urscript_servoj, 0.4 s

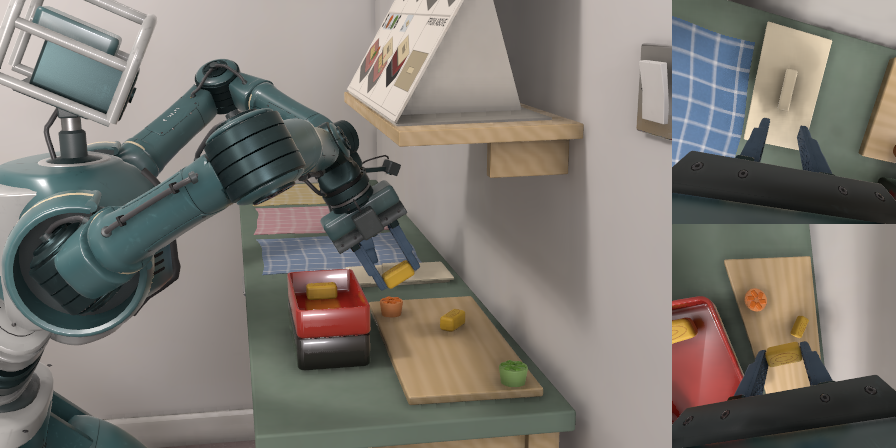R joints 128 36 -111 115 -91 72 -10, 476 -122 905, 49 0 -87, 87 -3 49, 44. L joints 130 34 -127 105 -74 64 57, 494 162 850, 25 -1 -97, -5 -100 0, 39. Torso joints 197. Base. Camera 193 -1305 1281, 16 96 -24, 99 -17 -2
servoj([2.2328, 0.6318, -1.9454, 2.0151, -1.5819, 1.2651, -0.1820]) # right
rq_move(152) # right
servoj([2.2641, 0.6006, -2.2157, 1.8250, -1.2829, 1.1166, 0.9954]) # left
rq_move(164) # left
set_torso([0.197])
set_base([0.000, 0.000, 0.0000])

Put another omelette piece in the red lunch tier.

servoj([2.2713, 0.6148, -1.8551, 2.0147, -1.3592, 1.3750, -0.1965]) # right
rq_move(155) # right
